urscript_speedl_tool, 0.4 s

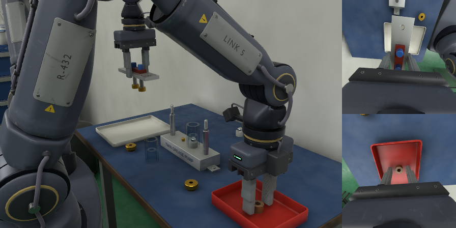R 149 344 492, 0 100 0, 84 0 54, 38. L -104 184 914, 0 100 0, -84 0 -54, 43. Base. Camera 367, -1 33 94, 100 3 0

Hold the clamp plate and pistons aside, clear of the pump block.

speedl(in_tool([0.015, 0.010, -0.057, 0.00, 0.00, 0.00]), a=5) # right
rq_move(167) # right
speedl(in_tool([0.000, 0.000, 0.000, 0.00, 0.00, 0.00]), a=5) # left
rq_move(197) # left
set_base([0.000, 0.000, 0.000])
